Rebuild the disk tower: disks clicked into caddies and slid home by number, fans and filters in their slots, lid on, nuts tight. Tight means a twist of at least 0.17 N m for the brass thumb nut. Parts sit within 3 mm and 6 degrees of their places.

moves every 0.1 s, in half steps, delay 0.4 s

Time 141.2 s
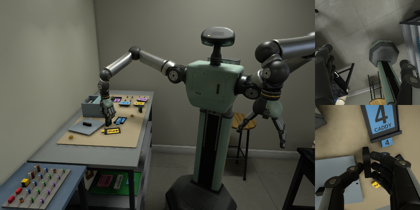C523 R415660576507600497592492462012t500484645i523514647m500514647r477514647e460553622 L595593415500600500417500555126t500576645i523426647m500426647r477426647e654517461

R516452497
R544442493
R578444488
R601466488
R610494491
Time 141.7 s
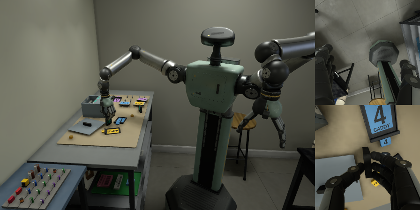C523 R416656576507600497592492462010t500487645i523514646m500514646r477514647e461552622 L594593415500600500417500555126t500576645i523426647m500426647r477426647e654517461

R610520495
R600534498
R580534500
R555526502
R530514501
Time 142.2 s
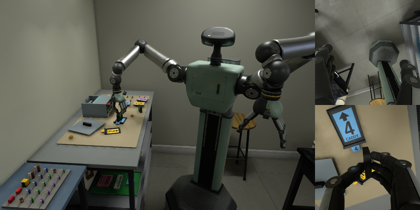C523 R439649573507600498592493463009t500487645i523514646m500514646r477514647e470543630 L595593415500600500417500555126t500576645i523426647m500426647r477426647e654517461

R511504503
hold
hold
hold
hold
